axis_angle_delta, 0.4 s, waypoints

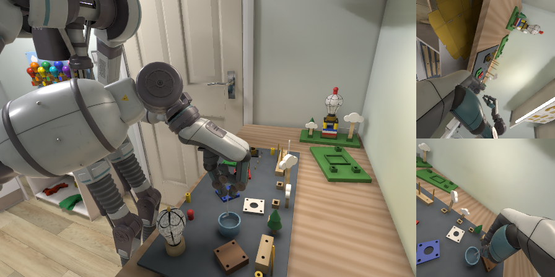R 557 -313 124, 2 -1 -100, 100 -10 2, 0, tips 21 46 153, 25 65 155, 9 55 83. L 319 127 146, 30 -72 62, -69 29 66, 119, tips 21 14 152, 30 -130 154, 6 -130 154. Base. Camera 632 -689 415, -26 88 -40, 96 25 -7

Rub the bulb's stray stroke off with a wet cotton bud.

right position: -3.2 -2.0 2.9; rotation: -0.60 0.66 -0.46 11.8; thumb: 0.2 0.5 -0.1; index: 0.0 -0.4 -0.1; middle: 0.0 0.0 0.0
left position: 0.0 0.0 0.0; thumb: 0.0 0.0 0.0
base: 0.0 0.0 0.0
